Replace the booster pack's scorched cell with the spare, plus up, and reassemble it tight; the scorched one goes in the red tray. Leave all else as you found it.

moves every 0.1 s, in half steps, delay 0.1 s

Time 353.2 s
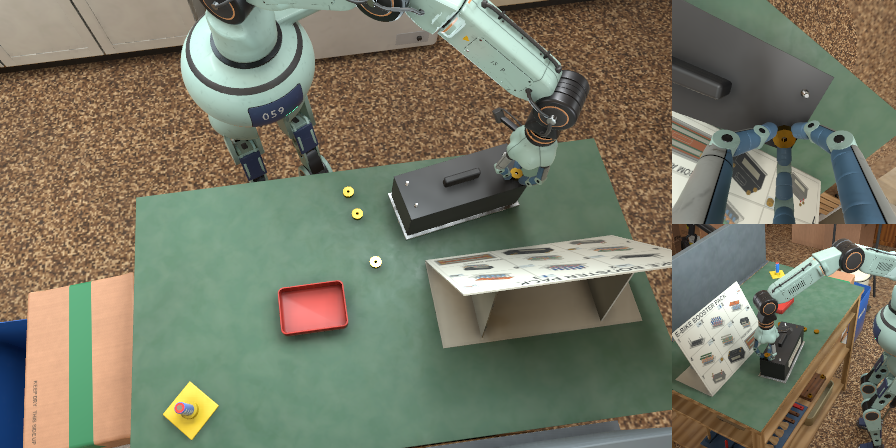C567 R589743383499600500595501531020t500483647i515509647m484509647e518652424

R499498502498382499500i488490492m515493492
R499498502498382499500
R499498502500382500500
R497498500500382500500
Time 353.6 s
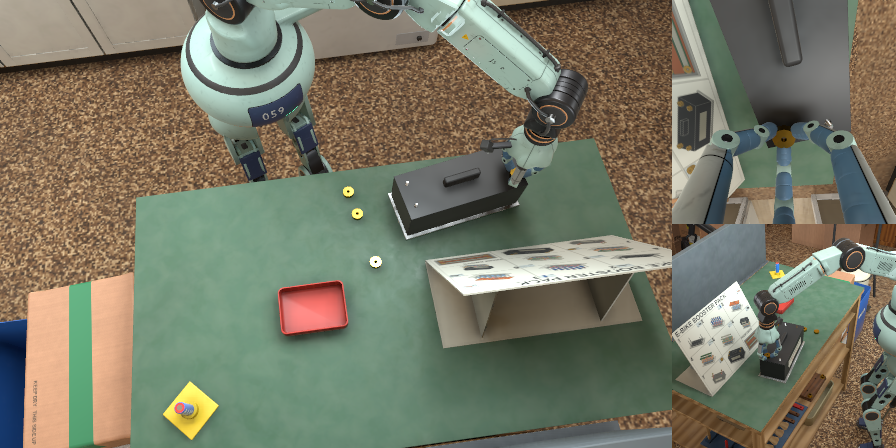C567 R589743384500600499534501594020t500482647i515509646m484509647e518651424

R498498499500382500500t500509496i491493495m512494494
R498498499500382500500t500503499i497498499m504498499
R498498499498400499500t500499500i501501500m499501500
R500498500498482499500t500497500i503502500m497502500
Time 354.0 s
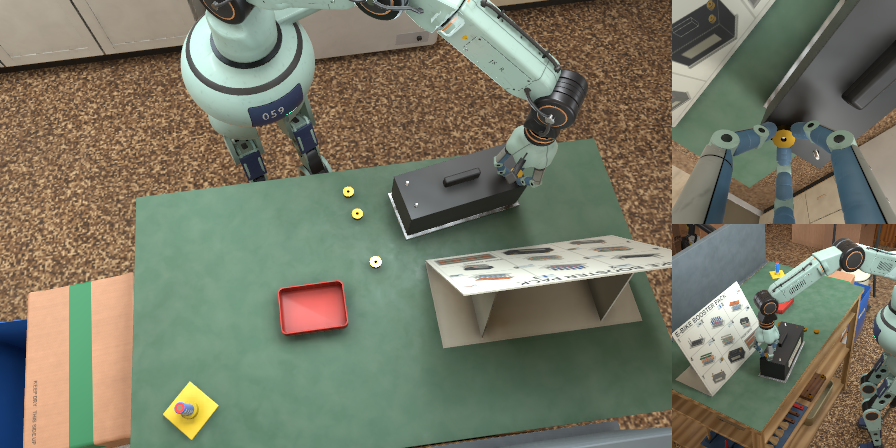C567 R589743384500600500448500585020t500482647i515509646m484509647e518651424

R499500502500572500500t500495500i504502500m496503500
R499500502502610501500t500495499i505502499m496502499
R500500500502616501500i503501500
R500502500500616500500m499500500
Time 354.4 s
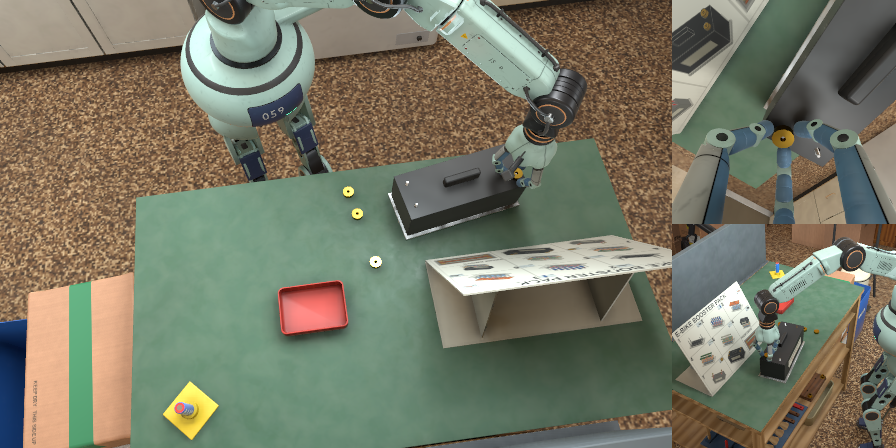C567 R589743384500600499475501597029t500477647i519511646m480512647e517651424

R500502500500618500500
R500500500502618501500
R500500500502618501500t500501500
R501500498500616500500
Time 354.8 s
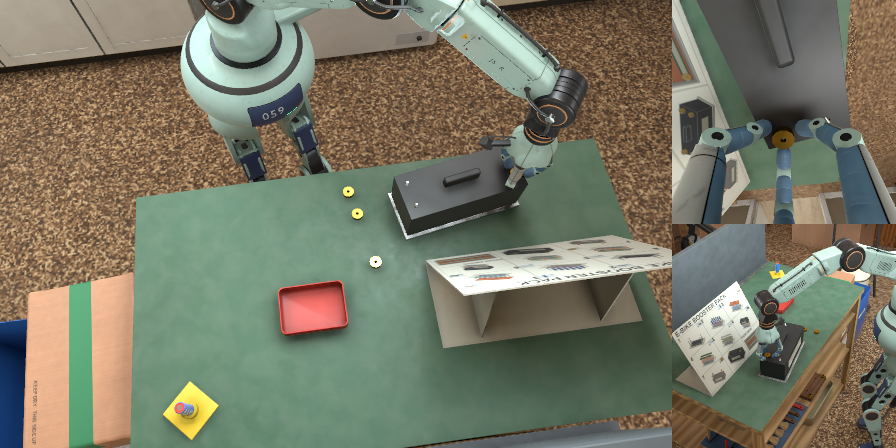C567 R589743384500600499560501580032t500475646i521512646m479512647e518651424

R501498498500616500500
R500498500500616500500
R500500500502618501500
R500500500502618501500
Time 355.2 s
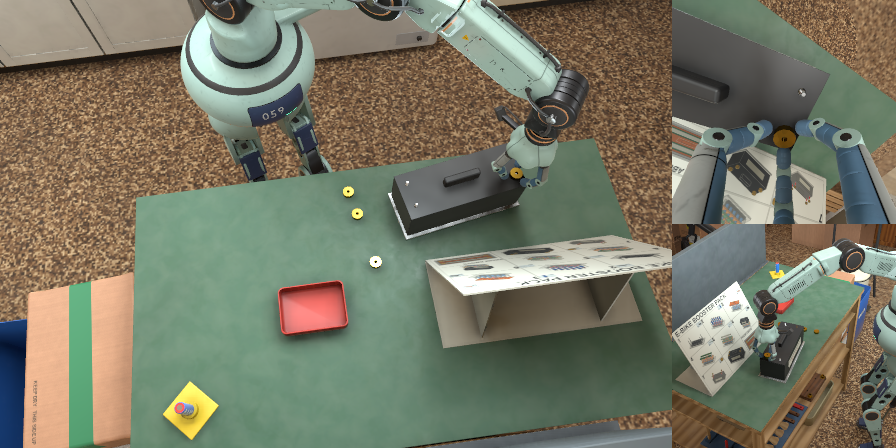C567 R589743384499600500600501492032t500476646i521512646m479512647e518652424

R500500500500616500500
R500500500500616500500
R500500500500618500500
R500500500500618500500
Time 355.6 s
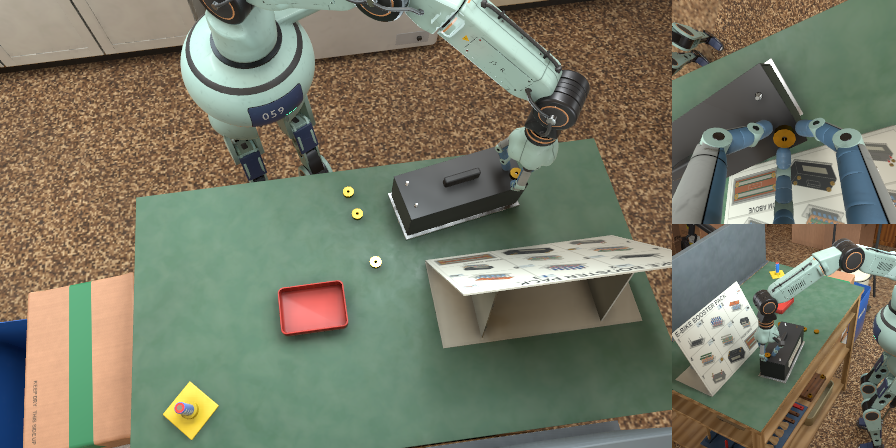C567 R589743384499600500556501417032t500476646i521512646m479512647e518652423

R500500500500616500500
R500500500500618500500
R500500500500618500500
R500500500501618498500
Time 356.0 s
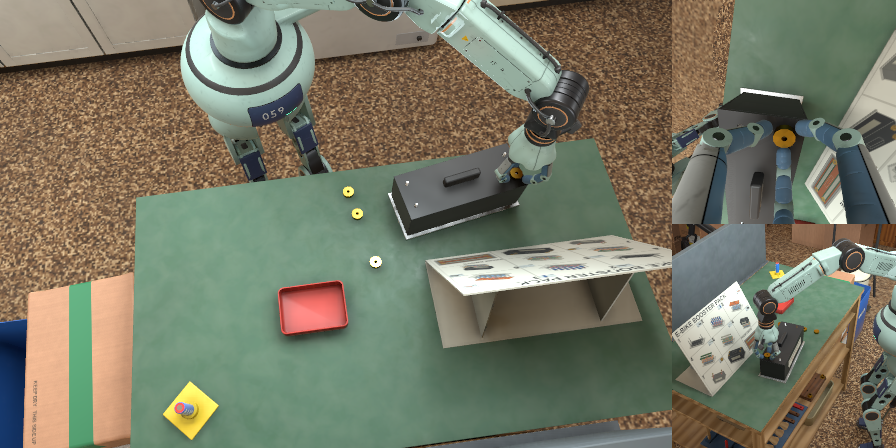C567 R589743384500600500471500404032t500476646i521512646m479512647e518651423

R500500500501618498500
R498500499502618501500
R500500500502616501500t500504500i496498500m505497499
R500500500500616500500
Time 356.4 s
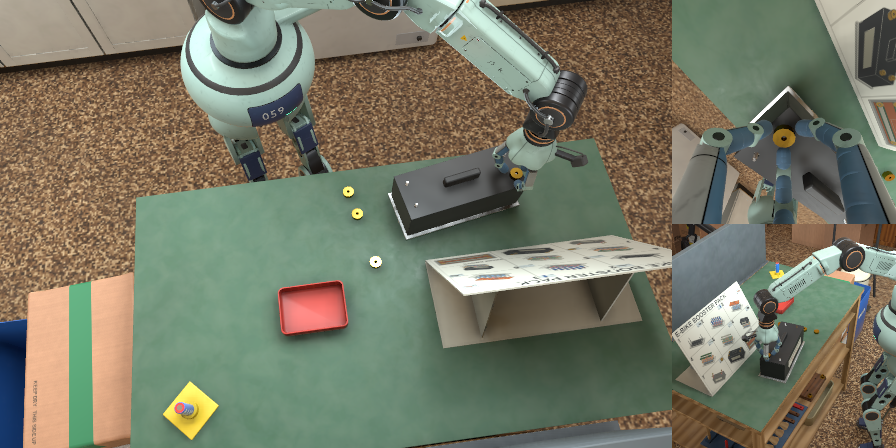C567 R589743384501600501407501463032t500476646i520512646m479512647e517651423

R500500500500610500500i496498500m505497500
R500500500500566500500t500504500i496498500m504498500
R500500500499524502500t500499500i496498500m500501500
Rt500499500i499500500m501499499
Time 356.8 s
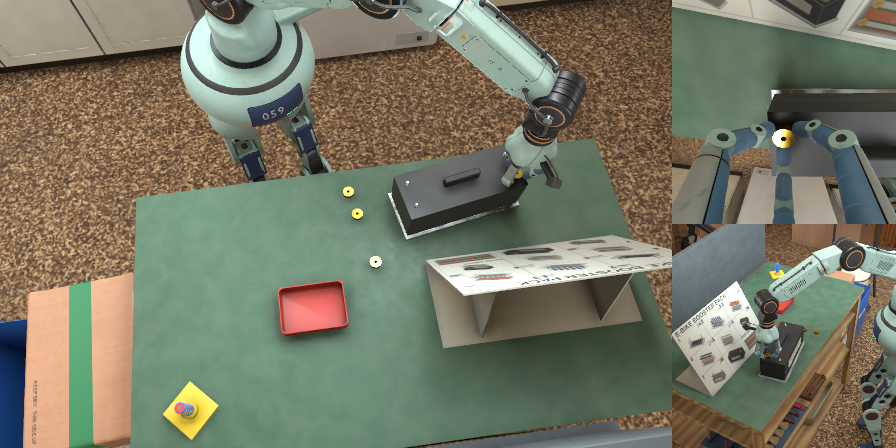C567 R589743384501600500403501525023t500480646i517510647m483509647e517650424

Rt500504498i495497497m507496497
R500502500500492500500t500507498i493496496m509494496
R500500500500450500500t500505498i494497497m508496497
R500500500500406500500t500505498i493496497m508496496
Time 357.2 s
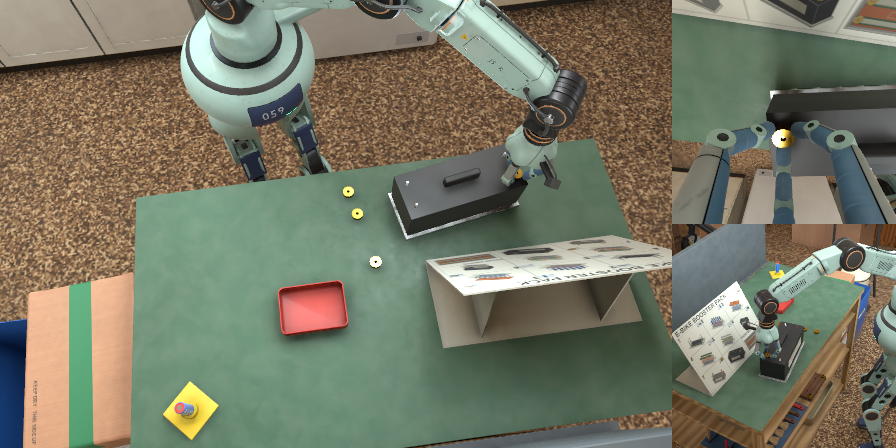C567 R589743383501600499403501524021t500480646i515509646m484509646e517651424

R500500500500388500500t500506498i492495496m510496496
R500500500500382500500t500507497i491493495m512496495
R500500500500382500500t500508496i490493494m513495494
R500498500501384498500t500509496i488492493m514495493
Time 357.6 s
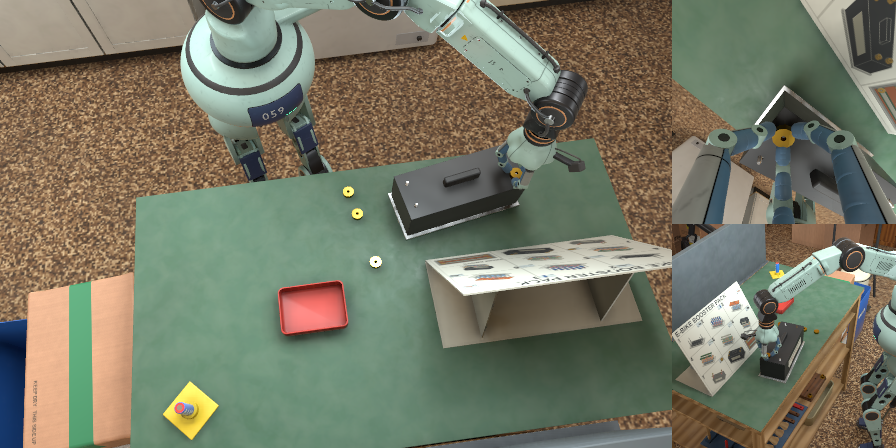C567 R589743384500600500421500438020t500481646i515509646m485508646e518651423

R500498500501382498500t500510496i487492493m514494493
R500498500498382499500t500509496
R500498500498382499500m514494493
R500498500500382500500
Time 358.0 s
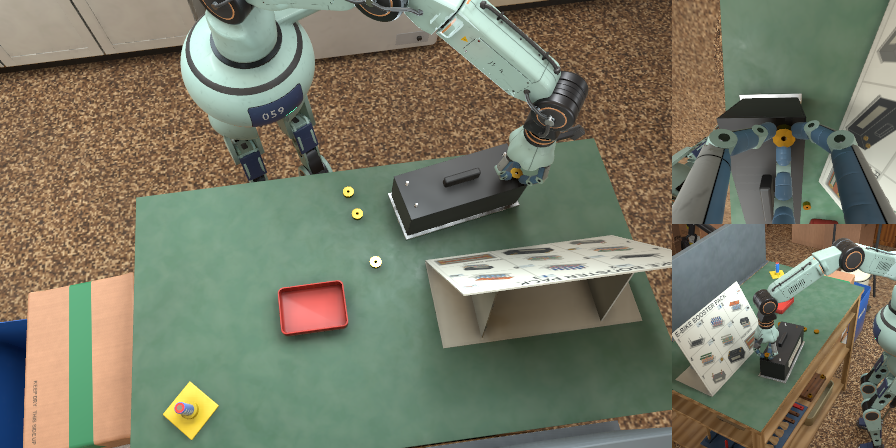C567 R589743383500600501488501401020t500482646i515509646m485508646e518651423

R499500502500384500500
R499500502500384500500
R499498502500382500500
R499498502500382500500
